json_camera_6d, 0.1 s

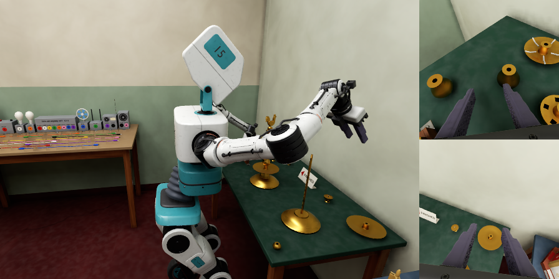R 553 -11 904, 62 57 53, 43 31 -85, 48. L 358 53 1899, 29 45 84, 90 17 -40, 54. Base. Camera 741, 2 -94 -34
{"right": {"position": [0.553, -0.011, 0.904], "rotation": [0.650, -0.758, 0.051, 0.432, 0.314, -0.845], "gripper": 0.048}, "left": {"position": [0.358, 0.053, 1.899], "rotation": [0.322, -0.876, 0.360, 0.900, 0.166, -0.403], "gripper": 0.054}, "base": [0.000, 0.000, 0.000]}

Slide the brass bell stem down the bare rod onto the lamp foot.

{"right": {"position": [0.553, -0.011, 0.904], "rotation": [0.650, -0.758, 0.051, 0.432, 0.314, -0.845], "gripper": 0.048}, "left": {"position": [0.361, 0.034, 1.888], "rotation": [0.333, -0.874, 0.355, 0.892, 0.170, -0.418], "gripper": 0.054}, "base": [0.000, 0.000, 0.000]}
